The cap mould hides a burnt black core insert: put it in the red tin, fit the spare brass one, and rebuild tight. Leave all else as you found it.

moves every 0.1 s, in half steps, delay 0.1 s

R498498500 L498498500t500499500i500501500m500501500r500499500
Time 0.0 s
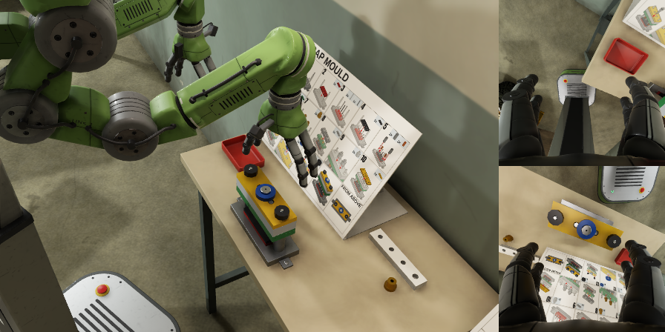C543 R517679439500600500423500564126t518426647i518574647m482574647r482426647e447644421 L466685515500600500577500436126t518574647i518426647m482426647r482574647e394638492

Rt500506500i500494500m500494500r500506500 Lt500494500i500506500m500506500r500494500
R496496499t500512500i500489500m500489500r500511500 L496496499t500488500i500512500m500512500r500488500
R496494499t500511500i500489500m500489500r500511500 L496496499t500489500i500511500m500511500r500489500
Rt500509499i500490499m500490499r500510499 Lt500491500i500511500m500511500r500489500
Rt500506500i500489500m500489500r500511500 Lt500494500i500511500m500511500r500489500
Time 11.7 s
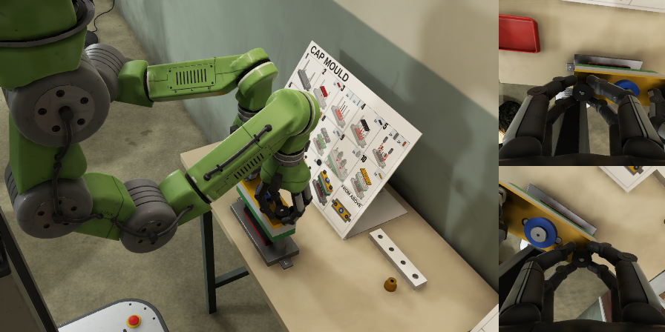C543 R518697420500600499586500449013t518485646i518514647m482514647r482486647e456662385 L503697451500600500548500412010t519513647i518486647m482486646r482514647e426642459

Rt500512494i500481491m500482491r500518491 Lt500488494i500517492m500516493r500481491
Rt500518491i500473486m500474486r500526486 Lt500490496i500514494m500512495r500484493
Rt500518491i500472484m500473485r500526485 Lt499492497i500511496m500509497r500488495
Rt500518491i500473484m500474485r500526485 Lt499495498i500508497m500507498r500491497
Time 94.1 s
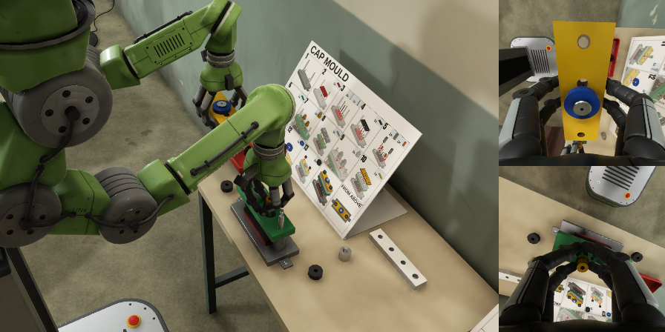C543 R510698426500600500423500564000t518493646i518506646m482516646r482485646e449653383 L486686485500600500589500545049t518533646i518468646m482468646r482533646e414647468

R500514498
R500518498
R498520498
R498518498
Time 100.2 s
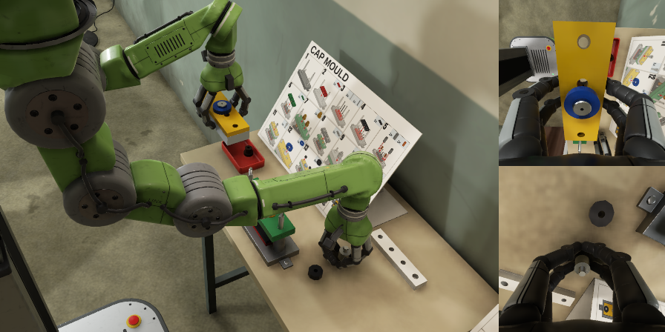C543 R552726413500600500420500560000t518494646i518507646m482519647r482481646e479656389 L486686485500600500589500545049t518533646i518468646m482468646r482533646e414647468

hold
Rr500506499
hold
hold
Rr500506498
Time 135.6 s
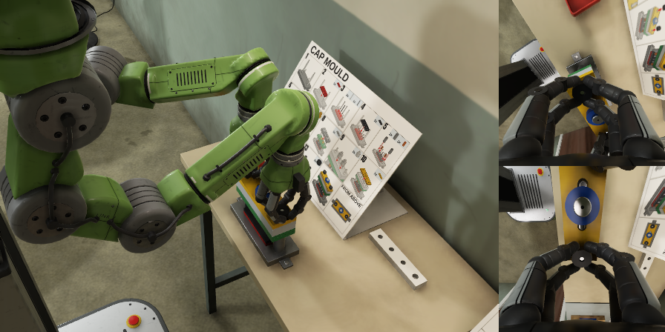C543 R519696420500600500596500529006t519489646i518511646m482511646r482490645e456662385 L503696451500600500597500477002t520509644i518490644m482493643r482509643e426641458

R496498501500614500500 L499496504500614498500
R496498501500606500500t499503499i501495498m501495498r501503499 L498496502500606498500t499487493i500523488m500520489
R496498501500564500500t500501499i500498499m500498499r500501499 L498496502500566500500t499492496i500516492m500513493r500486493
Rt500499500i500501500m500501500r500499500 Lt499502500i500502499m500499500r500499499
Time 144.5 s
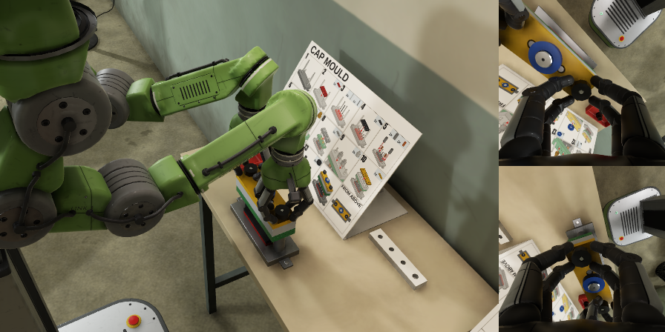C543 R519696420500600500407500463023t518481646i518520646m482520646r482480647e452648383 L503696451500600500401500515023t518520647i518480647m482481646r482519647e429656458

R498500500500386500500 L496500501500386498500
R498498500500412498500t500505500m500496500r500505500 L496500499500412500500t500495500i500505500r500495500
R496498499500458498500t500504500i500495500m500496500r500504500 L498498500500458500500t500498500i500502500r500498500
R496498499500492500500m500496500 Lt500493497i500510496m500510496r500490496
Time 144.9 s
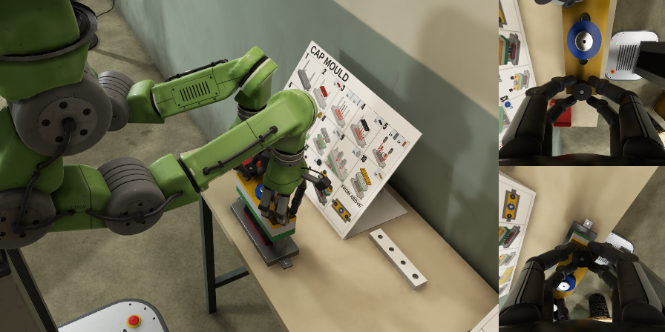C543 R519696420500600500455500411013t518486646i518515646m482516646r482486646e452647383 L503696451500600500416500446014t518515647i518485647m482485646r482514647e430657458

R498498500t500508497i500489496m500489496r500511496 Lt500485493i500521490m500521490r500479490
R498498500500528500500t500514494i500482491m500482492r500519491 L498498500500528500500t500488495i500517493m500516493r500484493
R496498501500572500500t500511494i500485492m500485493r500516492 L498496500500572500500i500515493m500512495
R496498501500602500500t500509497i500488496m500489496r500512495 L496496501500602500500r500487494
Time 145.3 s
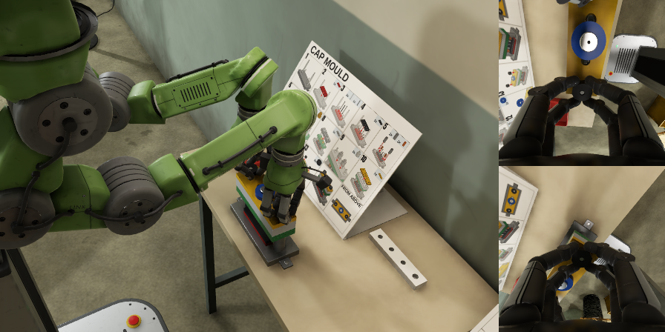C543 R519697420500600500442500418004t519490646i518510645m482510645r482490645e452649383 L503696451500600500409500459006t519511645i518489645m482492644r482509645e429656458

R496496501500612500500t500507497i500490496m500491496r500510496 L496496501500612498500
R496496501500614498500i500489496m500490496r500511496 L496498501500614500500t499490495i500516493m500513494r500486493
R496498501500614498500t499508497 L496498501500614500500t499489495i500517492m500514493r500485492
R498498500500614500500t499506498i500491496m500491497r500510496 L496496501500614500500
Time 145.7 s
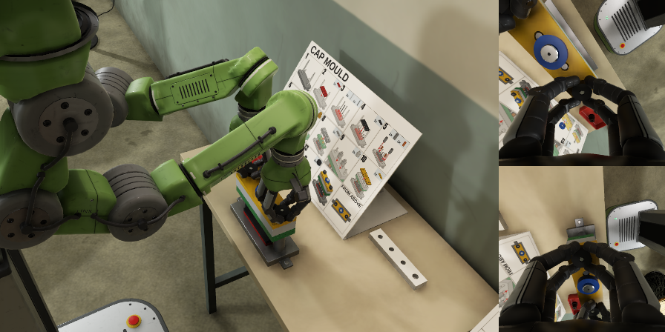C543 R519697420500600500401500490004t519490646i518510645m482510645r482490646e453654383 L503696451500600500409500541005t519510645i518489645m482492644r482509644e428653458

R498498500500616500500t499505498i500493497m500494498r500508497 L496496501500616500500t499490495i500516492m500513493r500486493
R496498501500616500500t499504498i500495498m500495498r500506497e505506503 L496496501500616500500i500516493m500513494e502490500
R496498501500614500500t499502499i500496499m500497499r500504499e502496502 L496496501500614500500e498480500
R496498501500614500500t500502499i500498499m500498499r500503499 L496496501500614500500t499491496i500515493m500512494r500487494
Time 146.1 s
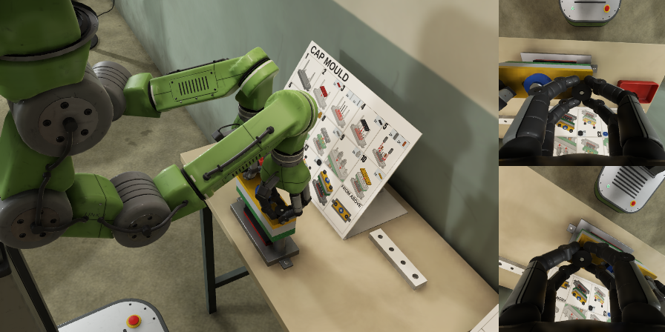C543 R519697420500600500428500570005t519490646i518510645m482511645r482490646e454656384 L503696451500600500473500596005t519510645i518489645m482492644r482508644e428650458

R496498501500614500500r500503499 L496496501500614500500
R496498501500616500500t500502499i500498499 L496496501500614500500
R496498501500616500500i500497499 L496496501500616500500
R496498501500614500500i500496499m500496499r500504499 L497496503500616500500
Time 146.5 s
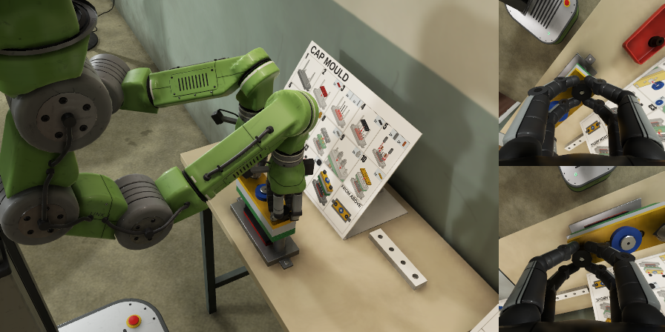C543 R519697420500600500507500600006t519489646i518511646m482512646r482489646e455660385 L503696451499600500556500583005t519510645i518489645m482492644r482509644e427646458

R496498501500614500500t499503499m500495498r500505498 L497496503500614498500t500492496m500511495r500488495
R496498501500614500500i500495498 L497496503500614498500i500514494
R498498500500614500500 L497496503500614500500r500488494
R498498500500614500500i500496499m500496499r500504499 L497496503500614500500t499492496
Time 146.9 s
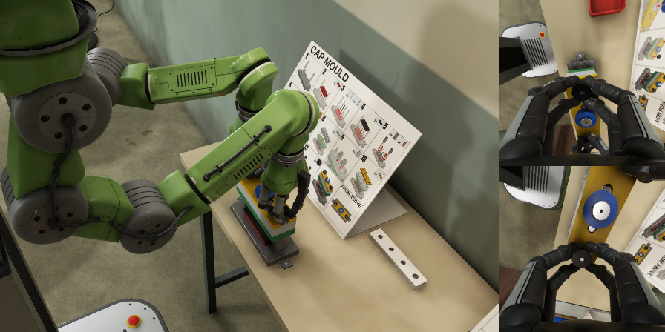C543 R519697420500600500581500558006t519490646i518511646m482512646r482490646e456662385 L503696451500600500600500510005t519510645i518489645m482492644r482509645e426642458

R496498501500614500500m500497499r500503499 L498496502500614498500
R496498501500614498500t500502499i500497499 L498496502500614498500
R498498500500614498500m500497499 L498496502500616500500e500496500
R498498500500588500500t500501500i500499500m500499500r500501500 L498496502500588500500t499493497i500512495m500509496r500489495
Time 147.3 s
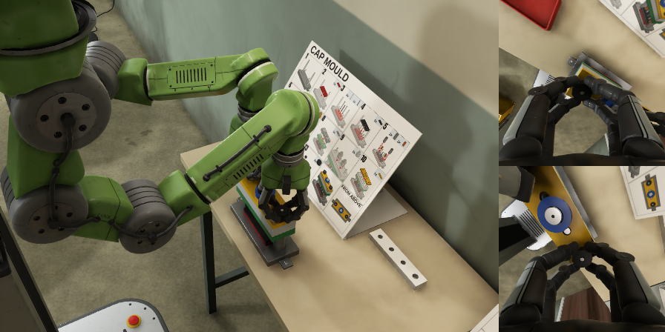C543 R519697420500600500597500475006t519489646i518511646m482512646r482489646e456662385 L503697451500600500571500430005t519510645i518489645m482492644r482509644e426640458

R496498501500542500500t499500500i500500501m500499500r500501500 L498496502500540498500t499499499i500504498m500501499r500497499
Rt500499500i500501500m500501500r500499500 Lt499506501i500495501m500492502r500507501
Rt500498500i500502500m500502500r500498500 Lt500508501i500492501m500489502r500510502
Rt500497500i500502500m500502500r500497500 Lt500508501i500491501m500489502r500510501
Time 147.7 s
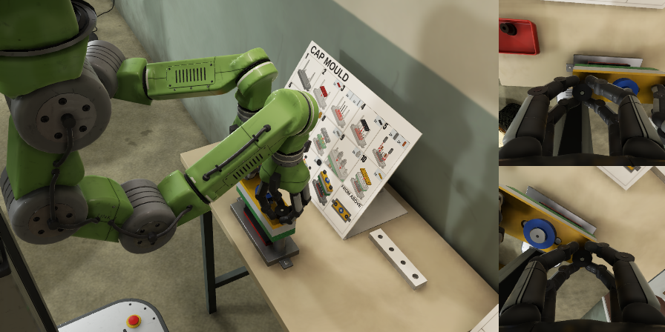C543 R518697420500600500586500448008t519488646i518512647m482513646r482489646e456662385 L503696451500600500548500412011t519514646i518487646m482488645r482512645e426640459

Rt500497500i500503500m500503500r500496500 Lt500505501i500494501r500508502
Rt500494500i500507500m500507500r500492500 Lt500501501i500498501m500498501r500503501
Ri500508500m500508500r500492500 Lr500500501
Ri500507500r500495500 Lt500499500i500501500m500501500r500499500
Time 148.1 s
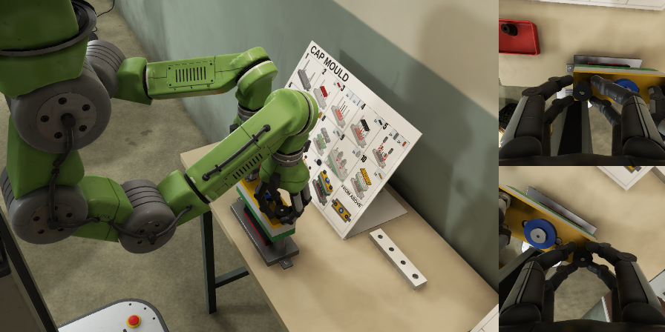C543 R518697420500600500586500449018t519483646i518517646m482518646r482483646e455662385 L503696451500600500549500413024t519520647i518480647m482480647r482521647e426640459

Ri500502500m500501500r500499500 L498502498
hold
Ri500498500
Ri500499500 L496498501
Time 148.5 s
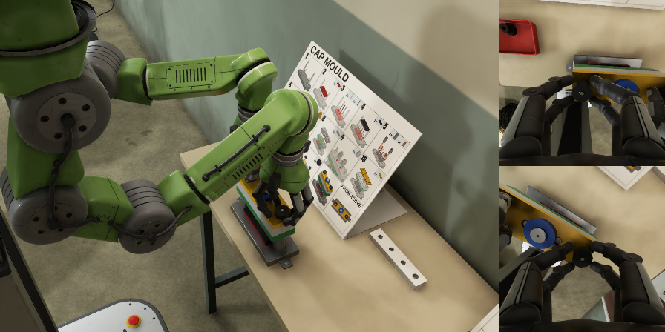C543 R518697420500600500586500449023t519481646i518520646m482520646r482481646e455662385 L503697451500600500549500413023t519519647i518480647m482480647r482520647e426640459

hold
R498498500500492500500 L498498500500492500500
R498498500500452500500 L498498500500452500500
R498498498500410500500 L498500500500410500500
R498500498500390500500 L498500500500392500500
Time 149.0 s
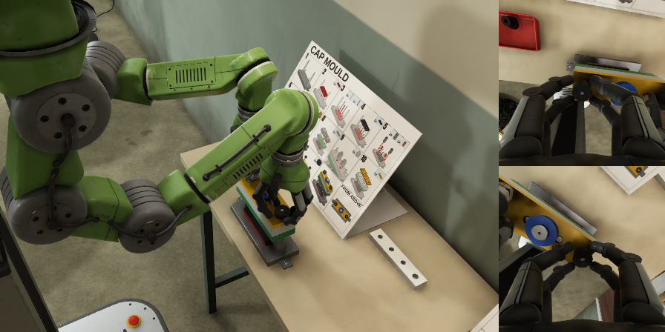C543 R518697420500600500596500472023t519481646i518520646m482520646r482481646e455661385 L503696451500600500569500428023t519519647i518480647m482480647r482520647e426642459

R498500500500386500500 L498498500500386500500
R498498500500386500500 L498498498500386500500
R498498500500386500500 L498498500500386500500
R498498500500386500500 L496500501500384500500
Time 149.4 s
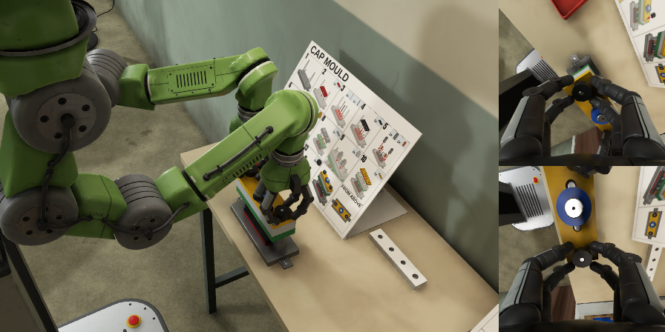C543 R519697420500600500584500555023t519481646i518520646m482520646r482481646e454657384 L503696451500600500600500505023t519519647i518480647m482480647r482520647e427646458

R498498500500386500500 L498500500500386500500
R498500498500386500500 L498498500500386500500
R498500498500386500500 L498498498500386500500
R498498500500386500500 L498498500500386500500
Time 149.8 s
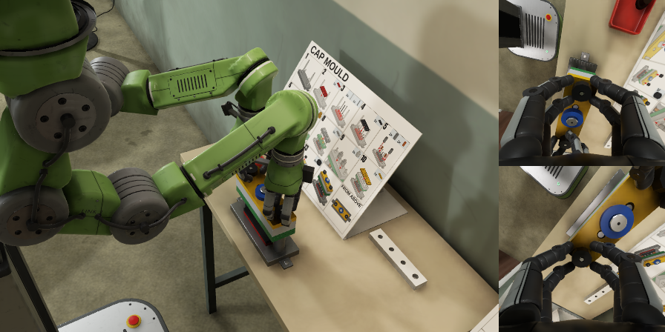C543 R519697420500600500512500599023t519481646i518520646m482520646r482481646e453653383 L503697451500600500560500580023t519519647i518480647m482480647r482520647e427650458

R496498501500386500500 L498500500500386500500
R496498501500388500500 L498500500498388500500e504510501
R496498501500386500500 L498498500498386500500
R498498500500386500500e498490500 L496498501500386500500
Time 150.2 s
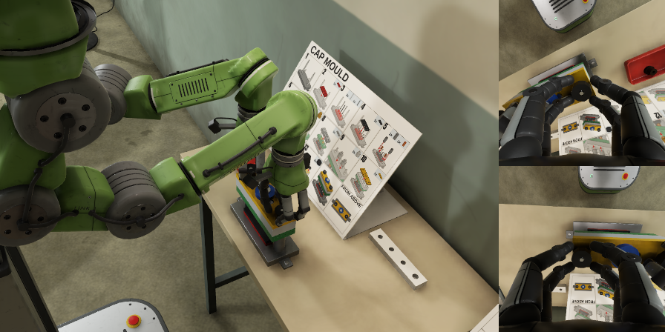C543 R518697420499600500432500573023t519481646i518520646m482520646r482481646e452648383 L503696451500600500478500597023t519519647i518480647m482480647r482520647e428653458

R498500500500386500500 L496500501500386500500
R498498500500386500500e500502500 L498498498500386500500e504510501
R498496500500386500500e500508500 L500496500500386500500e502496500
R498498500502386500500 L498500500500386500500
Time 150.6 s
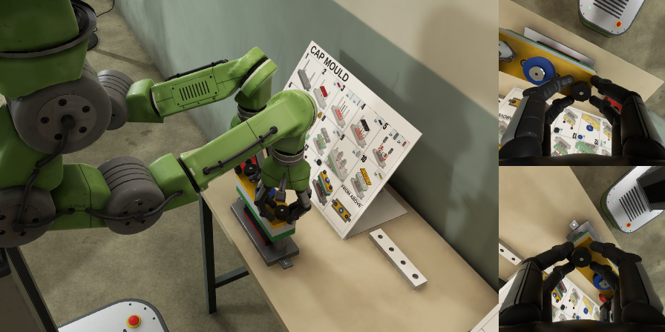C543 R518697420499600500400499495023t519481646i518520646m482520646r482481646e452648383 L503696451500600500411500546023t519519647i518480647m482480647r482520647e429656458

R498498500500386500500t500502500i500498500m500499500r500502500e500498500 L496500501500386500500t500497500i500503500m500503500r500496500e502506500
R496500499500384498500t500504500i500495500m500496500r500504500e500504500 L496498501500386500500t500494500i500505500m500505500r500494500e500500500
R498498500500392500500t500504500r500504500 L498498500500392500500i500505500m500505500r500494500
R498500500500436500500t500504500i500495500r500504500 L498500500500434500500t500496500i500505500m500505500r500495500
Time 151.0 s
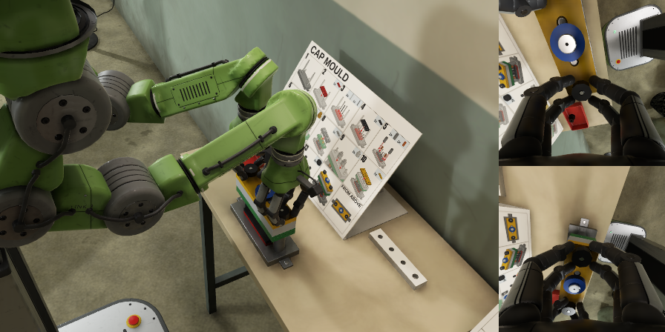C543 R518697420500600500440500420017t519484646i518517646m482518646r482483646e452647383 L503696451500600500408500462016t519515647i518484647m482484647r482516647e430657458

R498498500t500503500i500496500m500496500r500504500 Lt500496498i500505498m500505498r500494498
Lt500491496i500512495m500511495r500488494
R498498500500508500500m500496501 L496498501500510498500t500491496i500512495m500511495r500487494
R496498501500548500500t500504499i500493498m500495499r500506498 L498498500500548498500m500509497r500490496
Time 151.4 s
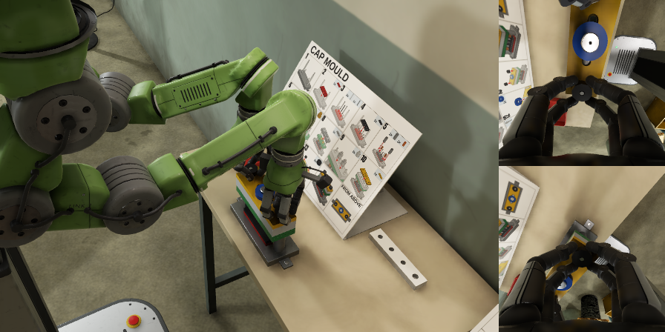C543 R519697420500600500455500411011t519487647i518514647m482514646r482487646e452647383 L503697451500600500416500446007t519511646i518488646m482489645r482511645e429658458

R496498501500590500500t500510496i500485493m500487494r500514494e502506502 L498496500500590500500i500511496m500509497e502498500
R498498500500610500500t500513494i500481491m500483491r500518491 L498496500500610500500i500511496r500491497
R498498500500614500500t500510495i500484493m500487494r500515493 L498496500500614500500t499493497i500513495m500509496r500490496
R496496501500614498500t499510496 L496496501500614500500t499492497m500510496r500488495
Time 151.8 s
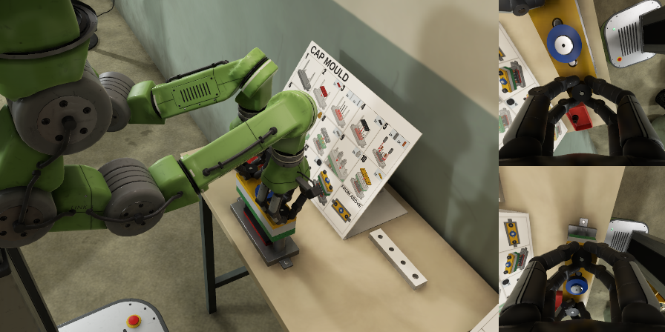C543 R519697420499600500409499459004t519490645i518510645m482510645r482490645e453650383 L503697451500600500400500510005t519510645i518489646m482491645r482510645e429656458

R496496501500614498500t499509497i500486494m500489496r500513495 L496498501500614500500m500509496
R498496500500614500500t499508497i500487494m500490496r500512495 L496498501500614500500t499493497i500511495m500508496r500491496
R496498501500616500500t499507497i500489495m500492497r500510496 L496496501500614500500t499495498i500509496m500506497r500493497
R496498501500614500500t499505498i500491497m500494498r500508497 L496496501500614500500t499496498i500508497m500505498r500494498
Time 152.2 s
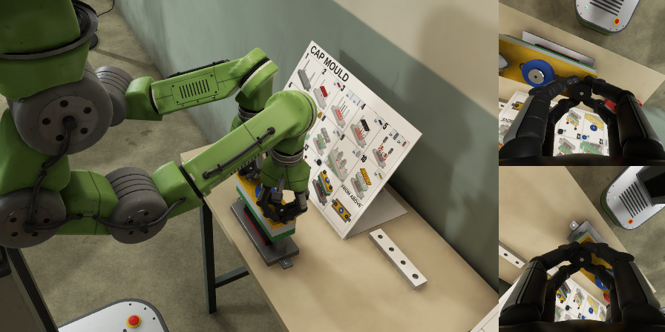C543 R519697420500600500410500543004t519490646i518510646m482510645r482490645e453655384 L503697451500600500443500582005t519510645i518489646m482490645r482509645e428653458

R498498500500614500500t500504499i500494498m500497499r500506498e505510503 L496498501500616500500t499497499i500507498m500505499r500495499
R498498500500614500500t500503498i500495498m500498499r500504498e502498502 L496498501500616500500m500504499r500496499e498488500
R496498501500614500500t500502499i500496498m500499499r500503499e502498500 L496498501500614500500i500506498
R496498501500614500500t499501499i500497499m501500500r500502499 L496498501500614500500t500498499i500505498m500503499r500497499
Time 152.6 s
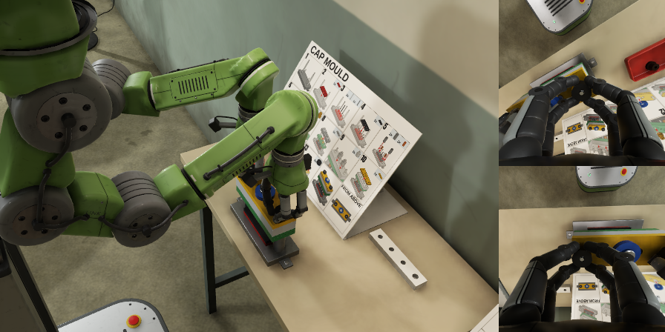C543 R519697420500600500474500597005t519489646i518511646m482512646r482489646e454656384 L503697451500600500527500596006t519511646i518488646m482489646r482510646e428649458

R496498501500616500500i500496499m500499500r500503499 L496498501500614500500t500499499i500504498m500501499r500499499
R496498501500614500500t499503499i500494498m500497499r500505498 L496498501500614500500t500499500i500503499r501500500
R496498501500614500500t500505498i500492497m500495498r500506498 L496498501500614500500t499499500i500502499m500499500
R496498501500614500500 L496498501500614500500t499497499i500505498m500502500r500497499
